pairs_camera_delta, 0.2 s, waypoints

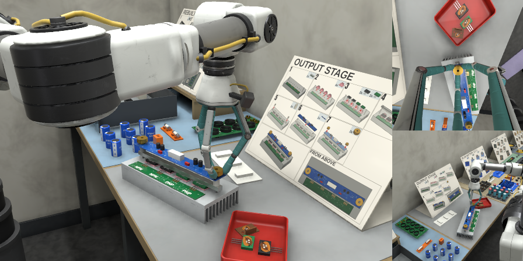R 43 80 804, 0 93 37, -100 4 -9, 21, tips 0 -15 199, 16 8 199, -14 9 199. Base. Camera 1246, 0 -93 -36

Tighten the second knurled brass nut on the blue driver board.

position x=-1 y=+0 z=-2 rotation rx=+0.1 ry=+27.0 rz=+10.6 grip=-15 thumb thumb_x=+0 thumb_y=+13 thumb_z=-4 index index_x=-19 index_y=-8 index_z=-7 middle middle_x=+16 middle_y=-10 middle_z=-7 | base forward=+0 left=+0 turn_left=+0.0
